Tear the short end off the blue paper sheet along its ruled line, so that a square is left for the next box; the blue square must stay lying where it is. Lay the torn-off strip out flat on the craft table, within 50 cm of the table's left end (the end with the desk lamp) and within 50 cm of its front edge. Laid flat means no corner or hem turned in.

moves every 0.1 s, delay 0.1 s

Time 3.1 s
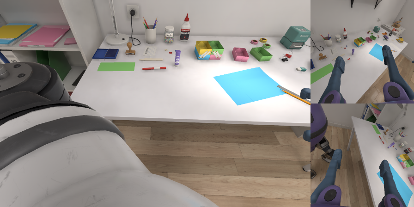C549 R581565298423547544542484589100e610579205 L481518365569536563572457445100e375531302

hold
R504504507499504500500 L510510501501503499500
R509511518499511501500 L527525503503508497500
R513516526498516502500 L537535503505511496500
R514517527498517501500 L539538503505512495500
R514515526498517501500 L539538502505512495500
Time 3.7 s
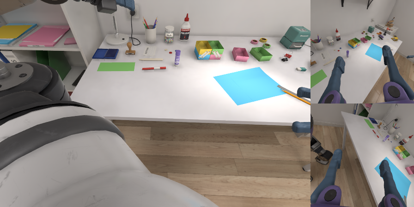C549 R585570306431547556557487581100e609580205 L493529366578529556563457435100e377531306

R514516526498517501500 L539537502505511495500
R514517526498517501500 L540536502505511495500
R514516526498517501490 L540536501505511495500
R514516526498517501500 L540536501505510498500
R515516526498517501477 L541536501505508502500
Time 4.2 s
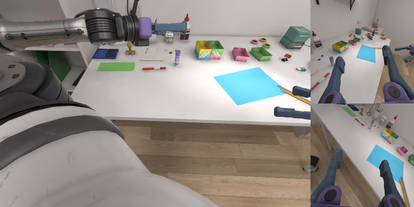C549 R593579320451548573580491560097e607582207 L515549367590517540543459420100e386538325

R515516525499517501500 L541535501504505506500
R514516525499517501487 L541535501503503509500
R514516525498517501500 L542535502503501511500
R515516526498517501487e490504516 L543534502503501511500e553487537
R515516525498517501500e488504517 L543533501502501511500
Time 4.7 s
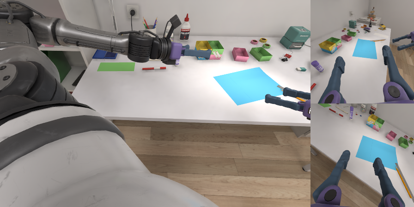C549 R601588335475550583595495532060e604584212 L538568367590527534541470414100e407537347

R514516525498517501487 L542531502502500511500
R515515525498517501500 L542533501502500512500
R515516525498517501486 L543532501503501512500
R514516524498517501500 L543532501503501511500
R514516524498517501487 L542532501502501511500
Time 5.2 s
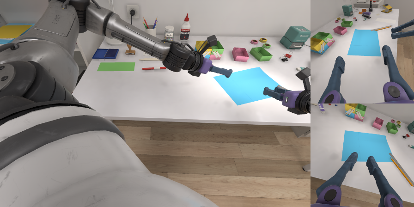C549 R609597348500553585600498501025e597584223 L562586368583544534545484412100e440531361

R515516525498518501500 L542532501502501511500
R515516525498518501487 L543532501503501511500
R514517524498517501500 L542533501503501511500
R514517524497517501500e481473534 L542532501502501511500
R510511517498513501500e488474526 L531523500501500508500e544504487
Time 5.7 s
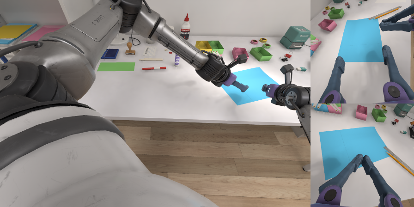C549 R617606362525556579595500469000e587579238 L586604369573558535545498410100e474530360

R506504506 L513509500501500504500e517503494
L501501500e503501499
R500499500 Le500500500
hold
R500500500
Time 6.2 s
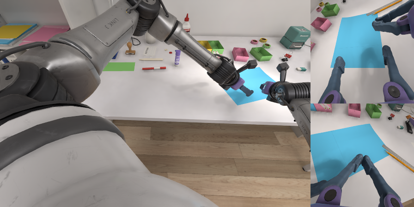C549 R619607365531557576592500462000e584573245 L592608368570562536544502410100e486531356

hold
hold
R500500500 L500500500
Re502504500 Le499502500
R500499500e503509499 Le498503500
Re504512499 Le498503500
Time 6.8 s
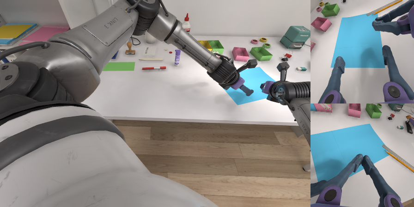C549 R619606365531557576592500462000e584573245 L592607369570561536544502410100e485530356

Re504512500 Le498503499
Re504513500 L500499500e497504499
Re504513500 Le497504498
Re504512500 L500500500e498504498
R500500500e503511501 Le498503498
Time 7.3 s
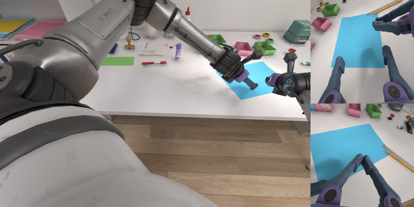C549 R619597365531557576592500462000e586570245 L592597369570561536544502410100e484523356

Re503509501 L500500500e499503498
R501501500 L500501500
hold
hold
R499501500 L500501500
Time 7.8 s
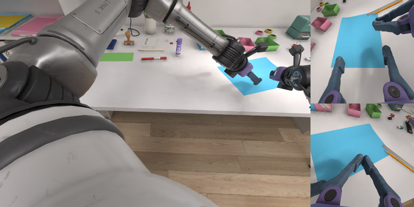C549 R619592365531557576592500462000e587568245 L592592369570561536544502410100e483519355

hold
hold
R500501500 L500501500
R502510501500501500500 L502510501
R504521502 L504522503500501500500
R506527502500501499500 L505529504
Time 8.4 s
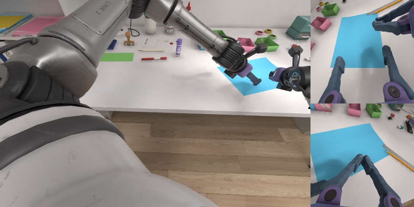C549 R619594365532557576592500461000e587569245 L592594369570562536544502410100e484520355

R506526502 L505529504500501500500
R503522502 L503525502
R501519501 L501521501
R500515500 L499520500
R501518500 L499521500
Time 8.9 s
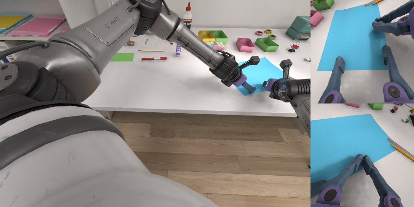C549 R622605367533556576592499461000e584570248 L595605371572560534543501410100e487531356

R501520500
R501522499 L498522500
R501523499497501502500 L497522499500502503500
R501524500 L495522499500505504500
L494523498500507504500
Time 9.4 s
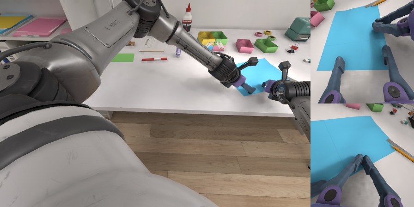C549 R622605368533554577592499461000e584570249 L595605371573559534542500409100e487532357

L492523498500508504500
R503525498 L491523500500508504500
L491523504500506504500
R503524498 L491523507500504505500
L492523509500503505500
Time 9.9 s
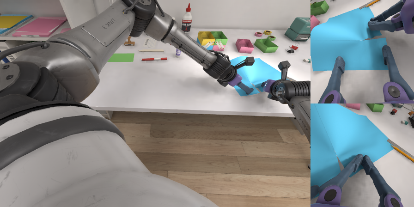C549 R622605368533554577592499461000e583570249 L594605371577559526532500405100e484532358

R503525498 L493523510
L493523511
L494523510
hold
hold
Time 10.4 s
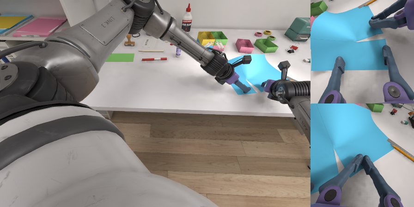C549 R622605368533554577592499461000e583570249 L592605373577559523529500404100e483530359

hold
L496509506501499503500
L497496506500500502500
R503525498 L501482506500500500500
L506474508500501499500
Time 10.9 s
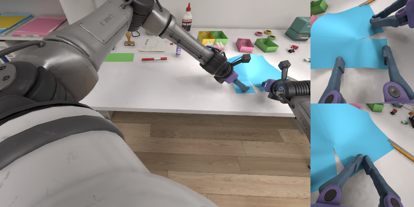C549 R621605368533554577592499461000e583570248 L591604373576560523529500404100e482527358

R503524497 L509485520500504499500
L512497534500506499500
L512503540500506499500
L513502537500506498500e519509492
L508503523e510511497
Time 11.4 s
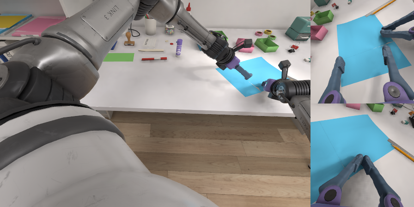C549 R621605368533555577592499461000e583570249 L595596386580558517521500402100e489520354

Le502505500
R502523497
hold
L501504502499500501500
hold
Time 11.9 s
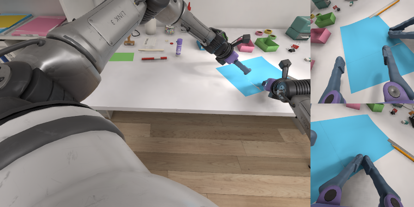C549 R621604368533555577592499461000e583569248 L597595391581557515518499402100e492523353

hold
L501504501500500500500
hold
L503511501500498500500
L507524501500494500500
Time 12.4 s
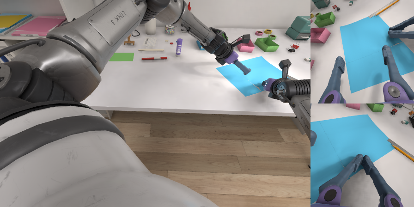C549 R621604368533555577592499461000e583569248 L597596391581557515518499402100e492522353

L507530501500493501500
L504526501
L502519502
L500516502499500500500
L500519501
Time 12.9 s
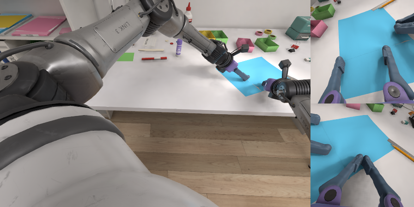C549 R621604368533555577592499461000e583569249 L599604391580557521525500403100e494531353

L500520501
R503524497 L499521502499502502500
L498522503499506502500
L498522504499509502500
R503525497 L497523505499510503500
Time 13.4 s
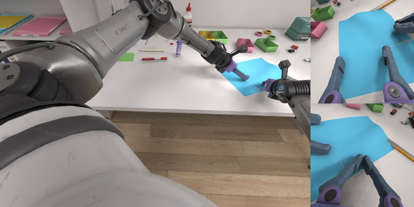C549 R622604368533554577592499461000e583569249 L599605392581555518522500402100e493533354

L496523505499510503500
L494523506499510503500
L493523508499510503500
L491524509499509503500
L489523510499507503500
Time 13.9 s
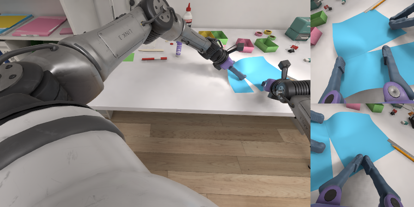C549 R622604369533554577592499461000e583569250 L599604393583555504505500400099e495536354

L487523512499506503500
L488523511499505503500
L488523511499504504500
L487524511
L486524511
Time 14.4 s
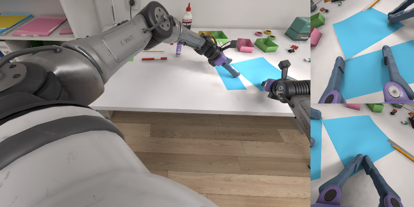C549 R622604368533554577592499461000e583569249 L595604398583555496495500400100e495541353

R503526497 L487524509
L491524505
hold
hold
L493523501
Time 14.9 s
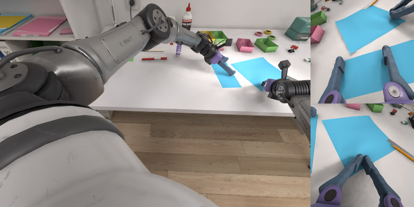C549 R622604369533554577592499461000e583569250 L591604401583555495494500400100e494542354

L479520497499496505500
L465517491499491506500
L459514486499490506500
L459512485499490505500
L459510486499489505500
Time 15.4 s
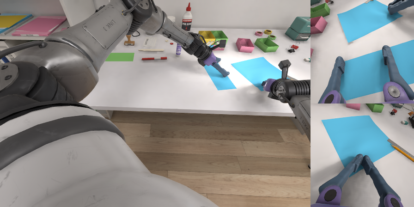C549 R621604368533554577592499461000e583569249 L580604397581558505506500400100e479530360

L459509488499489505500
L458508491499489505500
R503525497 L456507493499488504500
L453506496499486503500
L451505498499485502500
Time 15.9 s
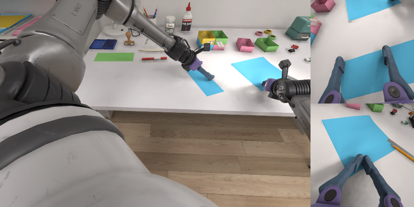C549 R621604368533554577592499461000e583569249 L557604391575563522528500404100e455522362

L450505500499485502500
L450504502498485502500
L450504502498485502500
L450504502499485502500
L451504502499484502500
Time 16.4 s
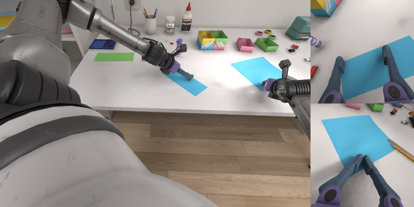C549 R621604368533555577592499461000e583569249 L529604391564565541554499416100e428525357

L451504503498484501500
L451504503498485501500
L450506502499485502500
L450507502499484502500
L453506502498485501500
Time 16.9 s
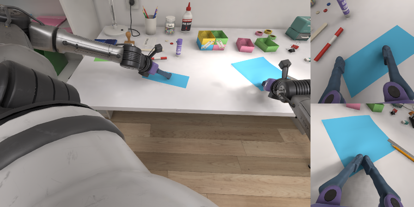C549 R621604368533555577592499461000e583569249 L501605391549567556576500435100e402540343

L464505502498489501500
L478505502499493501500
L491505503
hold
hold
